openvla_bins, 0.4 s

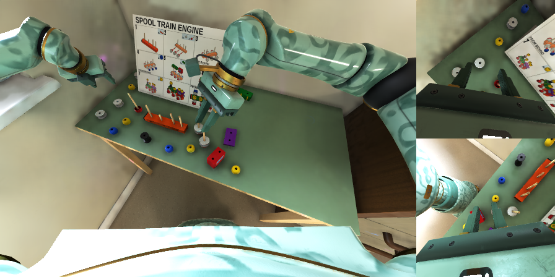R -15 -42 384, -43 66 62, -51 -74 44, 27. L -400 -214 527, -14 3 99, 96 -25 14, 58. Base. Camera 488, 0 -51 -86

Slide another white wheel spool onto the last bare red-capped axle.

128 128 128 128 128 128 62 115 137 181 128 128 128 134 128 128 128
